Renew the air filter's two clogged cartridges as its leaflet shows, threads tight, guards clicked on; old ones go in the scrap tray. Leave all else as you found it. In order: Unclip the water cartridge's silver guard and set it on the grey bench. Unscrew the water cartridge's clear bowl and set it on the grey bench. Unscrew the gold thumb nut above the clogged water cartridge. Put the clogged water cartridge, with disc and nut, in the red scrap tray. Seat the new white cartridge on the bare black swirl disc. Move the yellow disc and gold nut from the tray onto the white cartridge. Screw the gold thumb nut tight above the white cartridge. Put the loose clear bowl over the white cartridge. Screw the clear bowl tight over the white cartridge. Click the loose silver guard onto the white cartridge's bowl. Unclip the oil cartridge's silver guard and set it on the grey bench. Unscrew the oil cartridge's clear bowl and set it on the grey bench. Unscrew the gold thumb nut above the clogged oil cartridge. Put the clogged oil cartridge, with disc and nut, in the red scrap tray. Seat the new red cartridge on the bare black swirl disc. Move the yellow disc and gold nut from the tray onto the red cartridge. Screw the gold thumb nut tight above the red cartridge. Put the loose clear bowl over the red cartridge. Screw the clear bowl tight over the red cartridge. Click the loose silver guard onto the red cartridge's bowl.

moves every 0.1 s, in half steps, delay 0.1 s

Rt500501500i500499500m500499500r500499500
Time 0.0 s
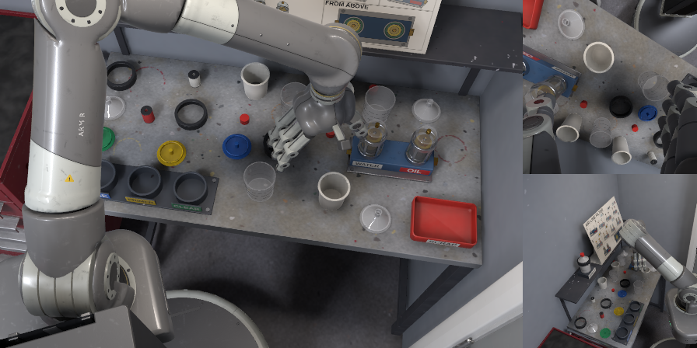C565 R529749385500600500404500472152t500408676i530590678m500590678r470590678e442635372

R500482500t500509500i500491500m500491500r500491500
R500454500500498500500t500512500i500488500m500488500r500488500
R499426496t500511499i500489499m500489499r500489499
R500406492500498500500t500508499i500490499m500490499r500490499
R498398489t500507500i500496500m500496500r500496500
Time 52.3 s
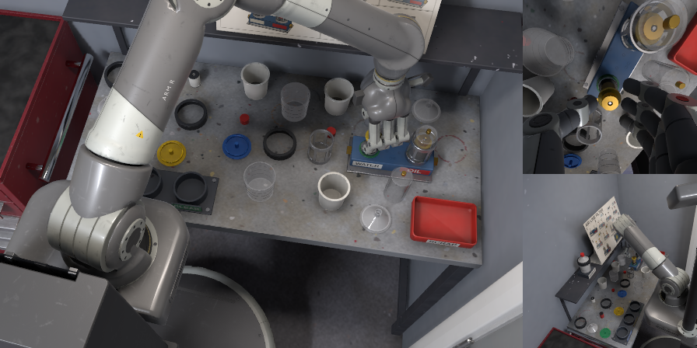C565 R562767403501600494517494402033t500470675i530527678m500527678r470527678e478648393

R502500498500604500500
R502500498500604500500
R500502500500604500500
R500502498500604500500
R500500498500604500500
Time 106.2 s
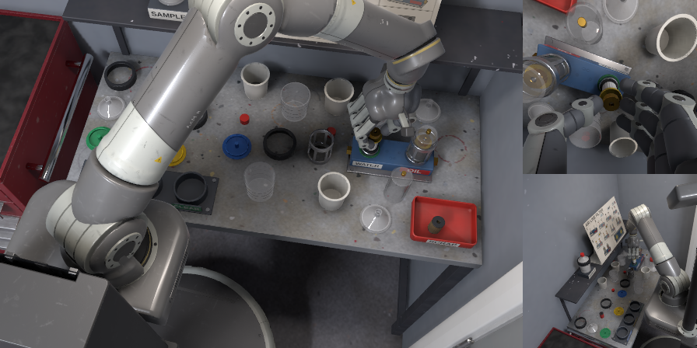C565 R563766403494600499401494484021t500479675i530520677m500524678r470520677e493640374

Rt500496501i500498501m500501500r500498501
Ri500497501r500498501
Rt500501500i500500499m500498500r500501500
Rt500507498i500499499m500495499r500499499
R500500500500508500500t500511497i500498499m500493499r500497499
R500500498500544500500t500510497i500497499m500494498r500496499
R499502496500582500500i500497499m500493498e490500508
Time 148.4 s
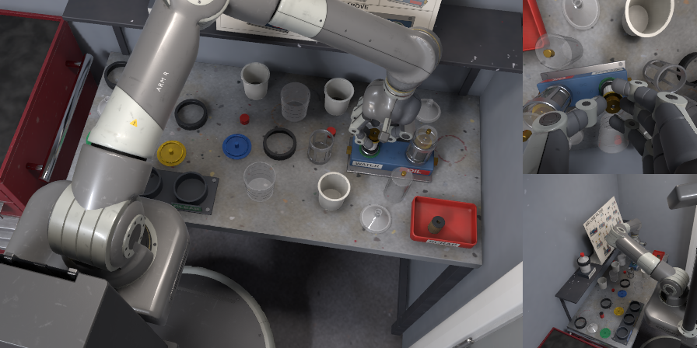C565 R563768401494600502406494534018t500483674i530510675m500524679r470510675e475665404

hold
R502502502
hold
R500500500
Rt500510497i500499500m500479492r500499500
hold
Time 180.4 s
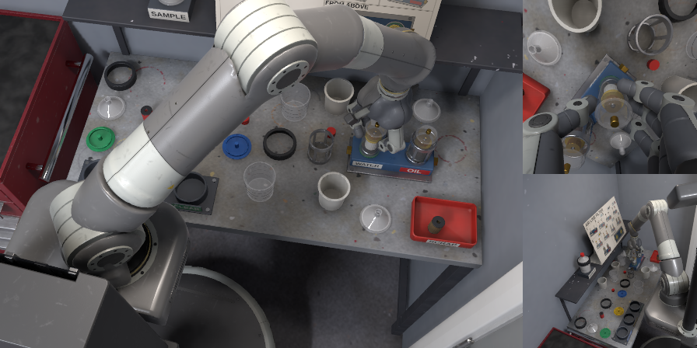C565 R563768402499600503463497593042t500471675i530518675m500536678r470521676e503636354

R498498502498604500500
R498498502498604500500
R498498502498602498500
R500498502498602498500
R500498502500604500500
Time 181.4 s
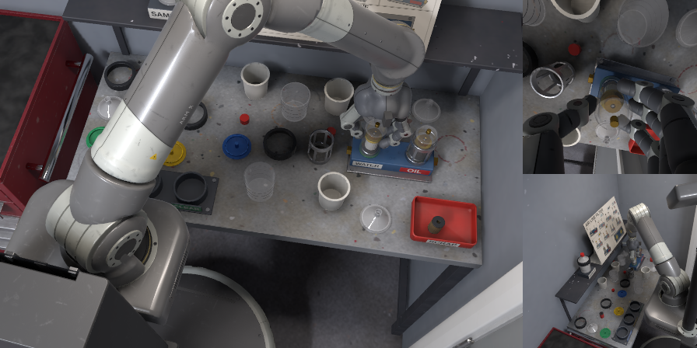C565 R561768403502600499600498496042t500471675i530518675m500536678r470521676e489637374

R502498498500602502500
R502498498500604502500e475526544
R503498496500604500500
R501498496498604500500
R501498496500602502500
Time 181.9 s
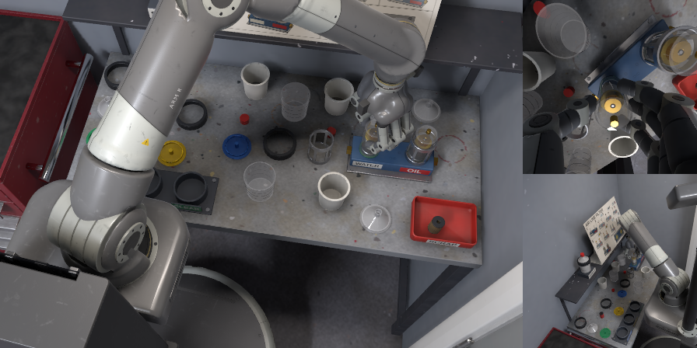C565 R562768404501600498550498414042t500470675i530518675m500536678r470520676e482643386

R501498494502602502500
R499498494500604500500
R499498494500604500500
R499498494500604500500
R499498494500604502500
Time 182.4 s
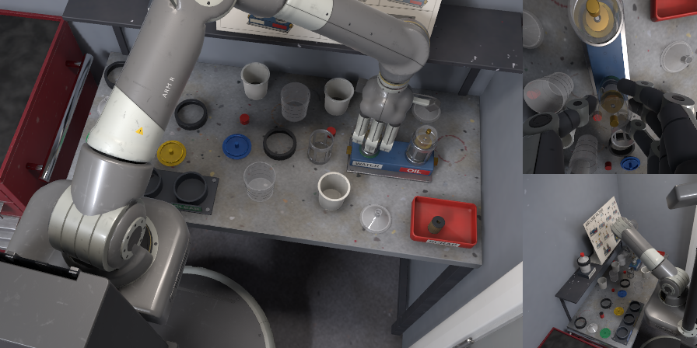C565 R563768404499600498455498411042t500470675i530518675m500536678r470520676e478651395

R497498493502604500500
R497498495502604500500
R497498495500604500500t500520494m500478495
R497500495500606500500
R495500493500606500500t500520494i500499500m500476494r500497500
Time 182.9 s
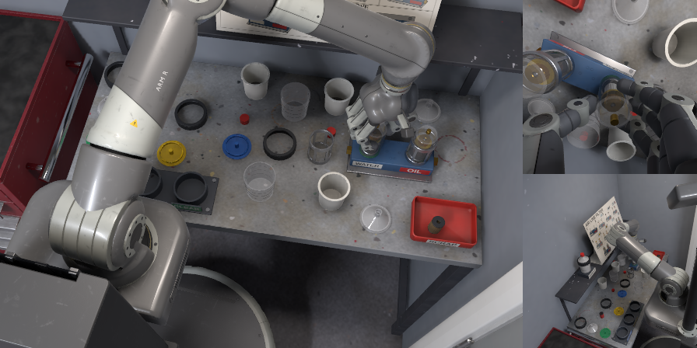C565 R564768403498600500401498487042t500471675i530517675m500537679r470519675e473661403

R494502497502584500500m500475493r500495499
R494502497500542502500
R496502499500514502500
Ri500504501r500497499
hold
Rt500510497i500502500m500488497r500498499
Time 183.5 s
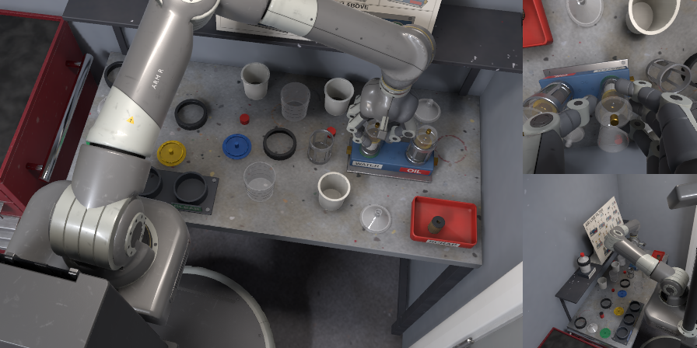C565 R564768402499600501405498532042t500471676i530515675m500536679r470519676e471668407

Rt500501500i500499500m500499500r500499500
Rt500498500i500501500m500501500r500501500
Rt500497500i500503500m500502500r500503500
Rt500497500i500505500m500503500r500504500
Rt500493500i500516502m500507500r500513501
Rt500491499i500523503m500508499r500516501
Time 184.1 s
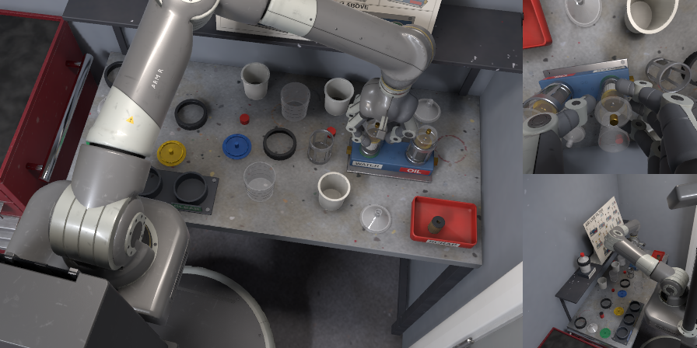C565 R564768402499600501406498534049t500467676i530516674m500539679r470522676e471668407

Rt500493500i500522503m500503500r500513502
Ri500511502m500498499r500508501
Ri500503501m500494500
hold
hold
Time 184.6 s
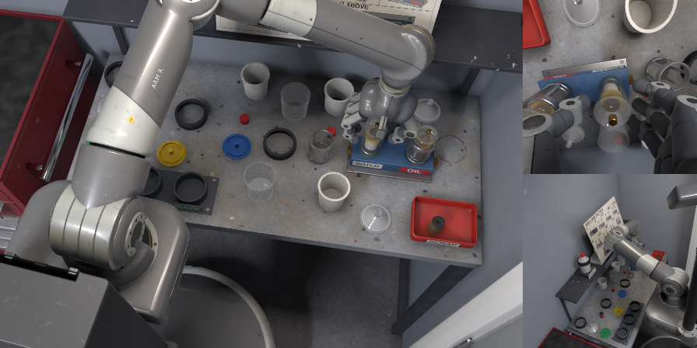C565 R563768403498600501406498534060t500459676i530540678m500542678r470538678e471668407

hold
R498472498500486500500t500495500i500504500m500503500r500504500
R498442500500472500500t500492500i500508500m500507500r500508500
R492424500500468500500t500492500m500507500
R482424501500466500500
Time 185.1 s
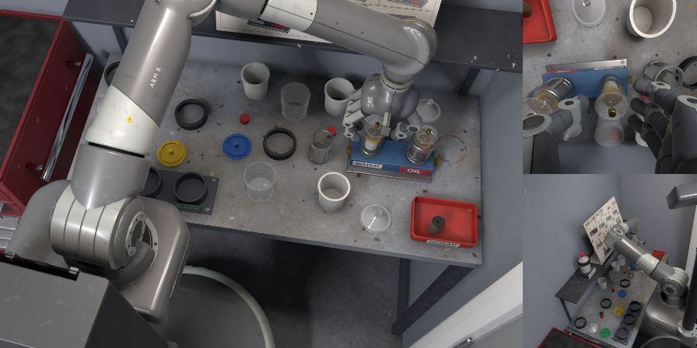C565 R563762402498600501403498524063t500456676i530542678m500542678r470542678e470663405

R453440503500466500500
R423462508500468500500
R407496509498468500500
R407528509498468500500
R423560508500468500500
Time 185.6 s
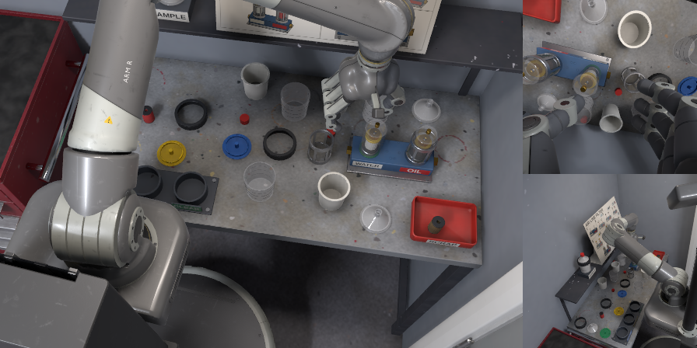C565 R548749403499600501400499493072t500451676i530547678m500546678r470546678e455648401

R442576505500466500500
R465572502498466500500
R486558501500470500500
R496532499500484500500
hold
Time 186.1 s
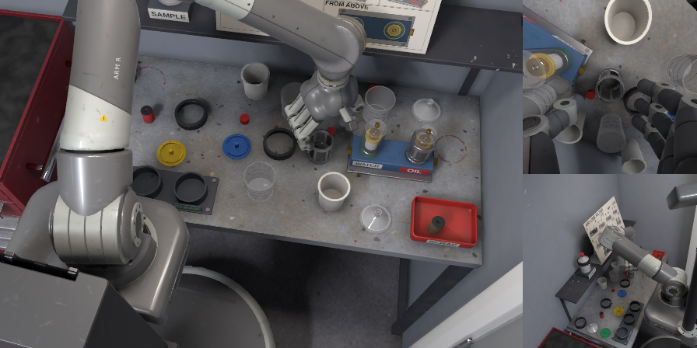C565 R534767405500600501407500462072t500451676i530547678m500547678r470546678e449649403

hold
R500500500500500500500
R500500500
R500510500t500502500i500499500m500499500r500499500
R500528502t500506499i500497500m500497499r500497500
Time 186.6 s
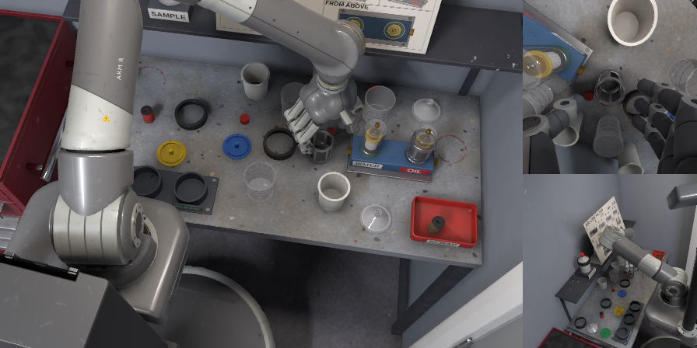C565 R534768404500600500408500460072t500451676i530547678m500547678r470546678e449649403

R500540502t500502500i500499500m500499500r500499500
R500542500t500499500
R500534498t500498500
R500526500
R500516500t500509500i500492500m500491500r500492500
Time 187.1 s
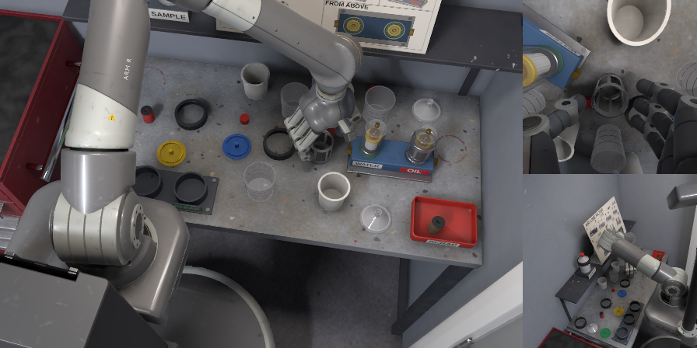C565 R534777405500600500408500460069t500453676i530545678m500546678r470545678e452654406

R504506501t500512500i500488500m500488500r500488500
R504500501t500512500i500488500m500488500r500488500
Rt500512500i500488500m500497500r500488500
Rt500505499i500499500m500496499r500499500
Rt500516495i500495498m500489497r500496498
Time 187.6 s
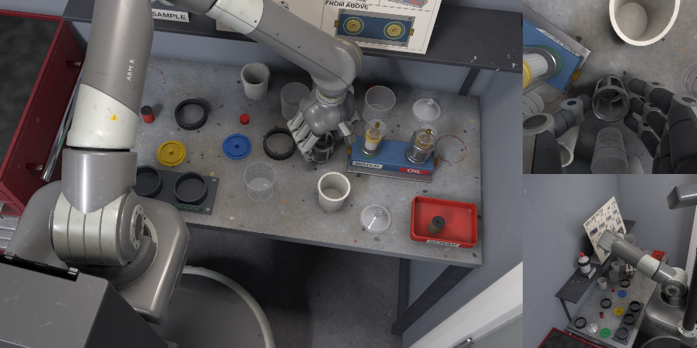C565 R535780405500600500408500460053t500462676i530533678m500538679r470532678e453656406

Rt500525491i500491497m500480495r500491497
Rt500528489i500488496m500478494r500488496
Rt500528490i500489497m500472493r500488497
R500492500500502500500m500469493
R500480500500506500500i500491498
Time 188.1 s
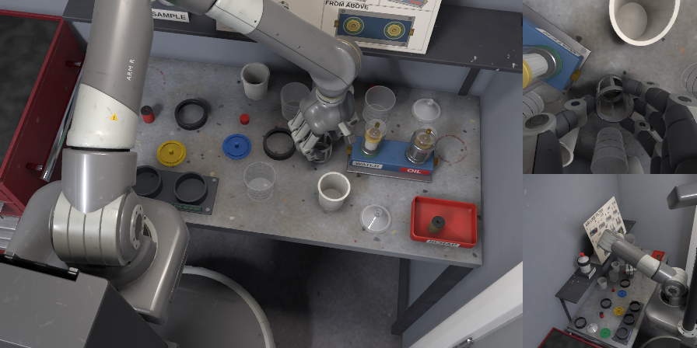C565 R535780405500600500408500460050t500468674i530526676m500541679r470526676e453656406

R502460500500510500500
R502436498500510500500
R506420499500510500500
R514410499500512500500
R525406499500512500500
